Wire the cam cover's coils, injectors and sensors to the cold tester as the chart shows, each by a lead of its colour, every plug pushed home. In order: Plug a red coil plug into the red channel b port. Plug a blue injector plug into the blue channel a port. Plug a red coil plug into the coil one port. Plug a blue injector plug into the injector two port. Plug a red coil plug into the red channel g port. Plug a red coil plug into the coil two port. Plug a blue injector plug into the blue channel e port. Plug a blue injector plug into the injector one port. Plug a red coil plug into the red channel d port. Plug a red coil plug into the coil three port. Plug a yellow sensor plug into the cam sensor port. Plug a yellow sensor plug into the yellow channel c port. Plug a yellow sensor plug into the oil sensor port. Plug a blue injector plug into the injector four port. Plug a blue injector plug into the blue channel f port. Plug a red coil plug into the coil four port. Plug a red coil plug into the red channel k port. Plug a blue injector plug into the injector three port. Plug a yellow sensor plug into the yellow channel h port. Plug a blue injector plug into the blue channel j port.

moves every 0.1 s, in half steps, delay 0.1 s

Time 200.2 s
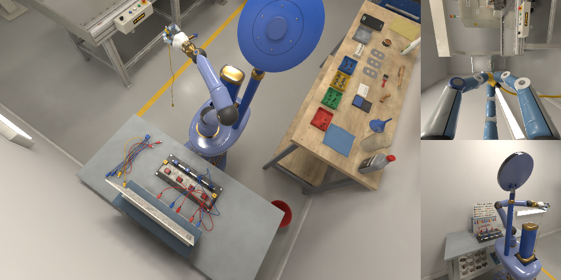C567 R459687476433514573472586458013t500486646i513507647m487508647e535687358

hold
hold
hold
hold
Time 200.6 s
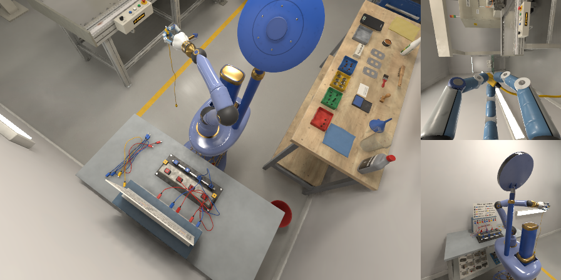C567 R459687476433514573472586458013t500486646i513507647m487508647e535687358

hold
hold
hold
hold
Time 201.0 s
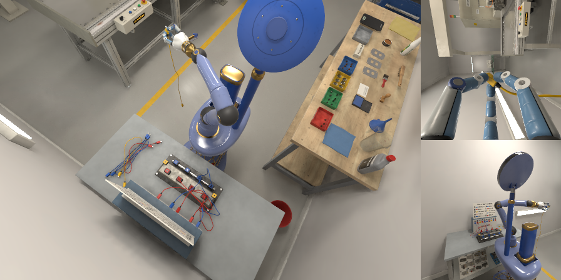C567 R459687476433514573472586458013t500486646i513507647m487508647e535687358

hold
hold
hold
hold
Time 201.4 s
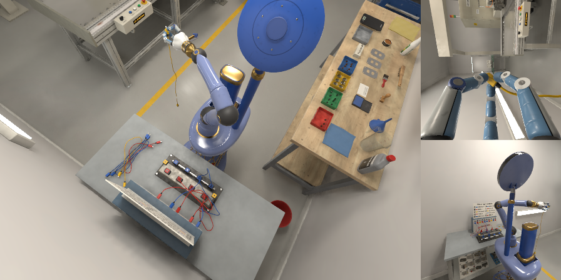C567 R459687476433514573472586458013t500486646i513507647m487508647e535687358

hold
hold
hold
hold
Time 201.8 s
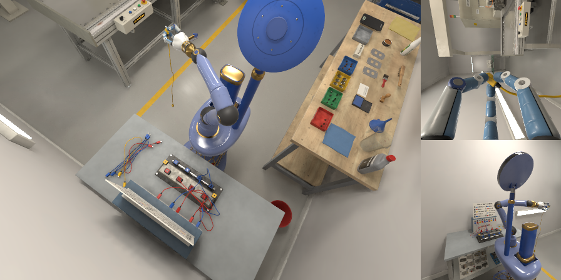C567 R459687476433514573472586458013t500486646i513507647m487508647e535687358

hold
hold
hold
hold
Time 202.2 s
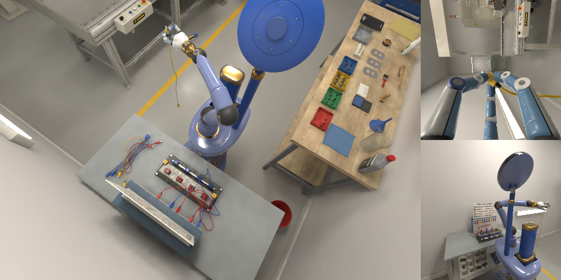C567 R459687476433514573472586458013t500486646i513507647m487508647e535687358

hold
hold
hold
hold
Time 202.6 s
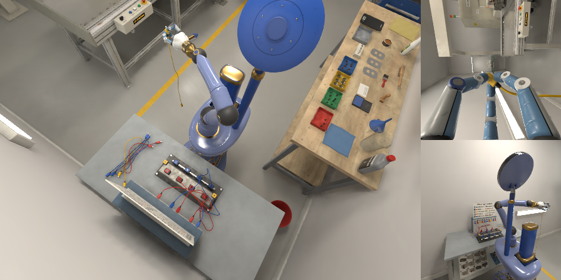C567 R459687476433514573472586458013t500486646i513507647m487508647e535687358

hold
hold
hold
hold
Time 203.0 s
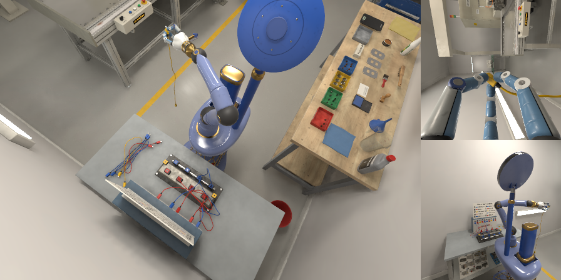C567 R459687476433514573472586458013t500486646i513507647m487508647e535687358

hold
hold
hold
hold
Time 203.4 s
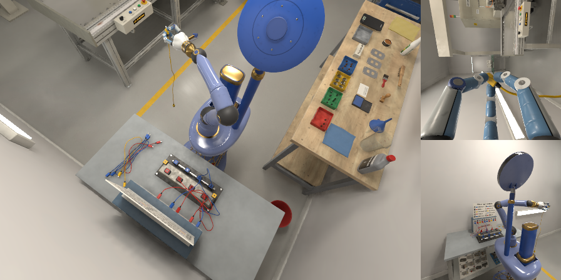C567 R459687476433514573472586458013t500486646i513507647m487508647e535687358

hold
hold
hold
hold
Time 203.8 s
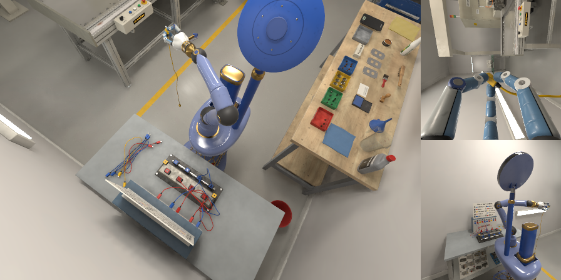C567 R459687476433514573472586458013t500486646i513507647m487508647e535687358

hold
hold
hold
hold
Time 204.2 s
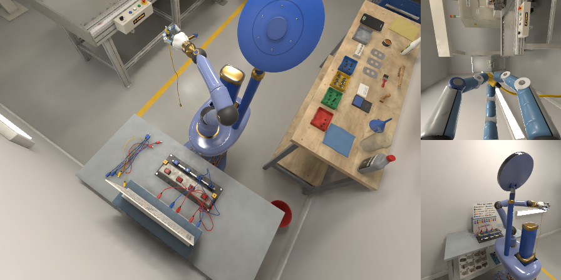C567 R459687476433514573472586458013t500486646i513507647m487508647e535687358

hold
hold
hold
hold
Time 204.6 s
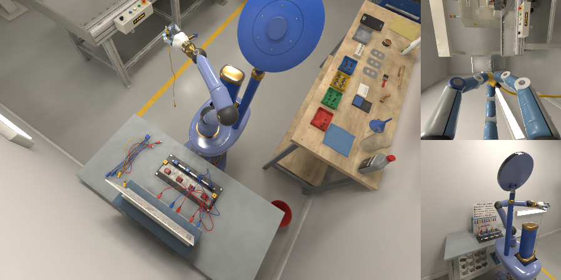C567 R459687476433514573472586458013t500486646i513507647m487508647e535687358

hold
hold
hold
hold
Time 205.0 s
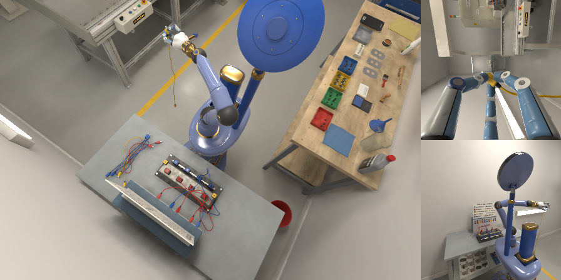C567 R459687476433514573472586458013t500486646i513507647m487508647e535687358

hold
hold
hold
hold
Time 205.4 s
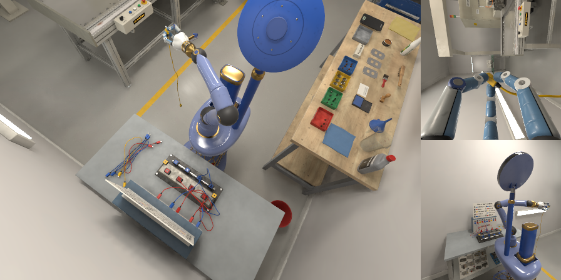C567 R459687476433514573472586458013t500486646i513507647m487508647e535687358

hold
hold
hold
hold
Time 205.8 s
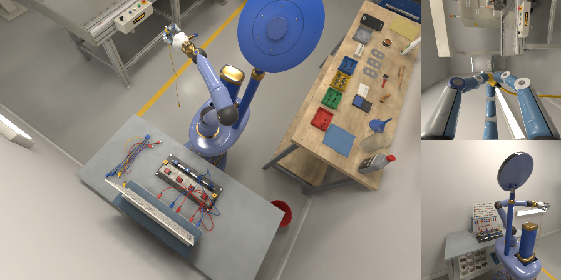C567 R459687476433514573472586458013t500486646i513507647m487508647e535687358

hold
hold
hold
hold
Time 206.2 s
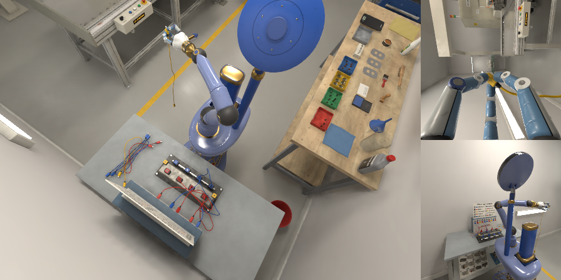C567 R459687476433514573472586458013t500486646i513507647m487508647e535687358

hold
hold
hold
hold
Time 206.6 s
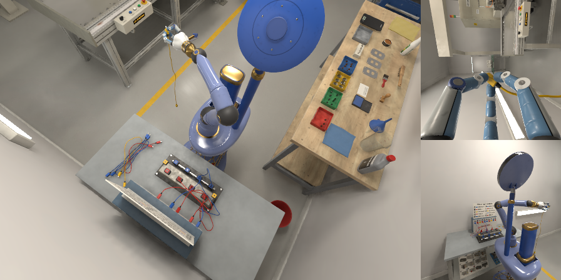C567 R459687476433514573472586458013t500486646i513507647m487508647e535687358

hold
hold
hold
hold
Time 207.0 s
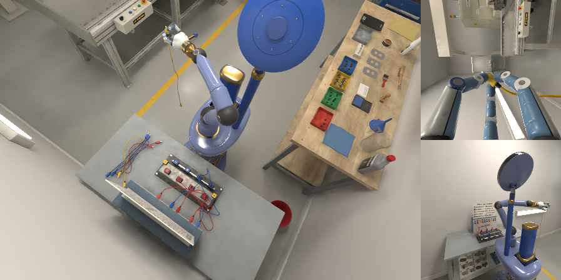C567 R459687476433514573472586458013t500486646i513507647m487508647e535687358

hold
hold
hold
hold
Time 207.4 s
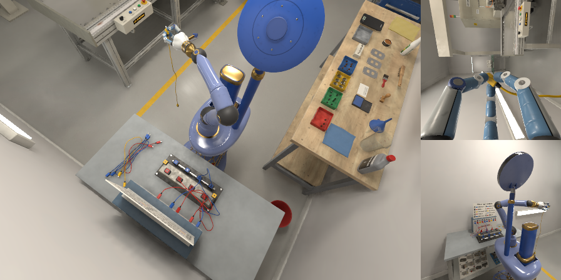C567 R459687476433514573472586458013t500486646i513507647m487508647e535687358

hold
hold
hold
hold
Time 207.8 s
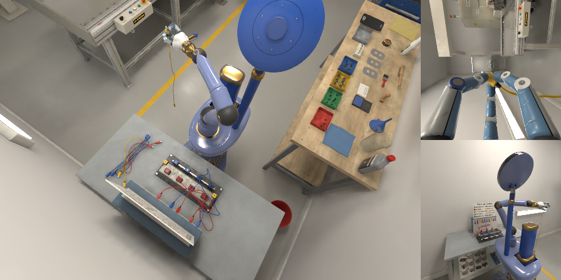C567 R459687476433514573472586458013t500486646i513507647m487508647e535687358

hold
hold
hold
R494468490502486504500
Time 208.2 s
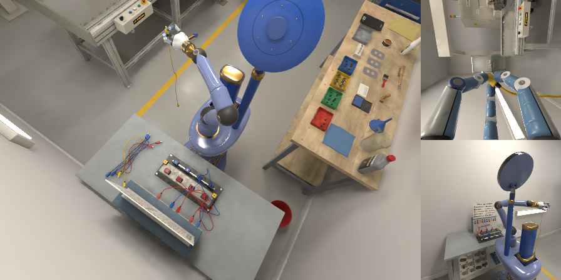C567 R459687476433514573472586458013t500486646i513507647m487508647e535687358

R488434478504470508500e520494520
R484412470504460512500e522488532
R480398462506454514500e523484544
R477394458508450514500e519482554
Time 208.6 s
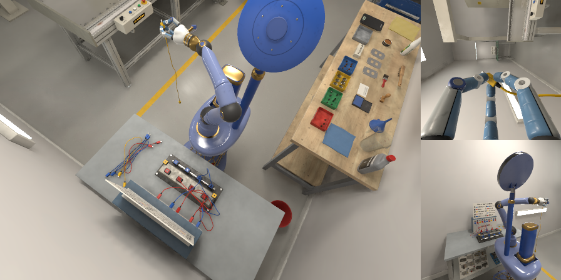C567 R455672470418507556476586454013t500486646i513507647m487508647e538686362

R477394454510448512500e511480562
R473394448510446512500e501478566
R473396442510446512500e489478568
R471400438512448512500
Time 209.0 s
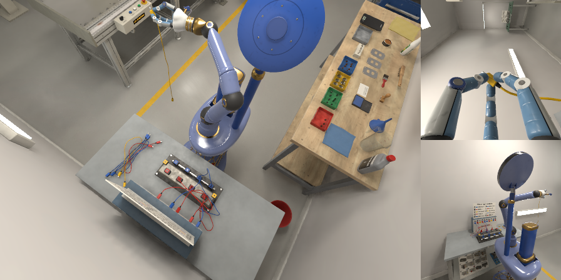C567 R450649458402498522487587453013t500486646i513507647m487508647e540682374

R467402430512448510500
R467406422514448510500
R465412414518448512500
R463418402520450514500
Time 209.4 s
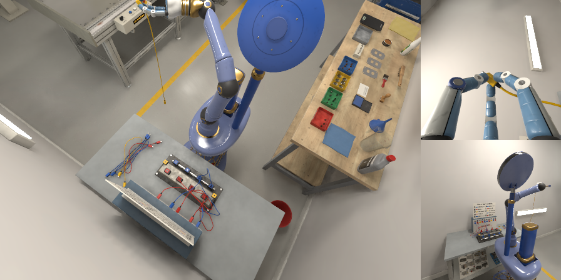C567 R444628441402491484499591459013t500486646i513507647m487508647e534678388

R463424390522452516500
R466434376522454520500
R470442368518456524500
R482448362512456526500
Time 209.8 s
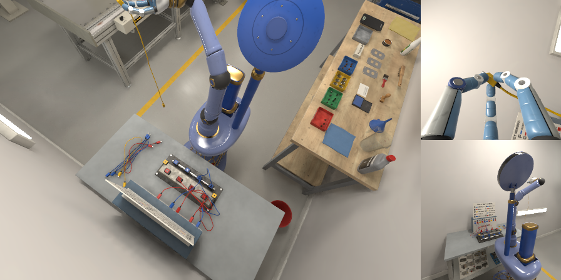C567 R437613416414486450499597474013t500486646i513507647m487508647e525676398

R496452362504454528500
R510456364494452524500
R522462364486452520500
R536468370482452516500e508500484
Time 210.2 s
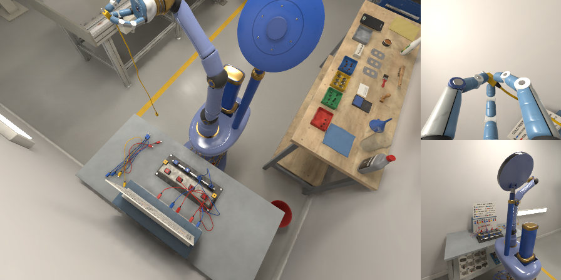C567 R438602386439473425491596473013t500486646i513507647m487508647e522676399

R545472377480450512500
R551476385478450508500
R559480389476450506500
R567484393476452506500
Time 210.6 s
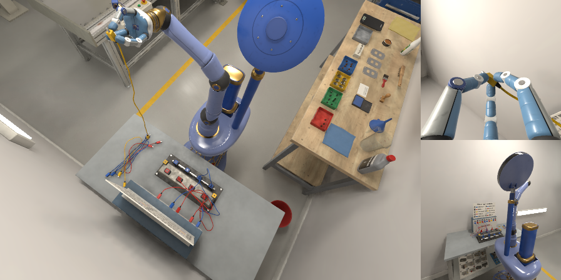C567 R449596359472457414496590456013t500486646i513507647m487508647e525676396

R571486395478452506500
R575486397480450506500
R583488395480450506500e500500492
R591488391482452506500
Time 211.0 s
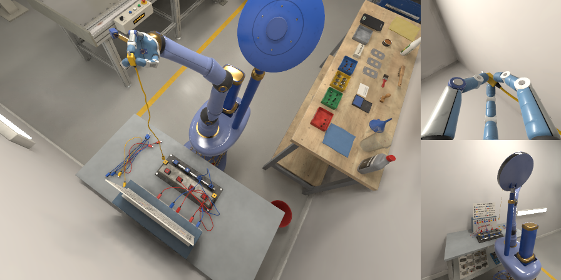C567 R466593337505443418511582443013t500486646i513507647m487508647e528676395

R597490389484456506500
R601490393486460506500
R605490397488464506500
R611492399492468506500
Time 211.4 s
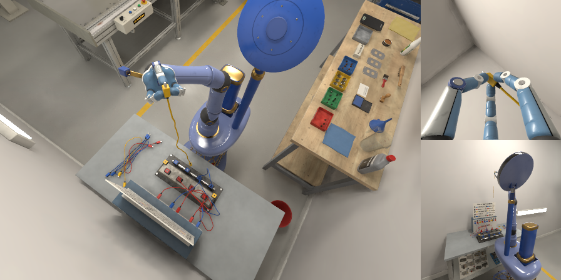C567 R489590314532434432527575440013t500486646i513507647m487508647e525676394

R615496403494472504500
R619498411496478504500
R623498415500482502500
R625502418504486502500
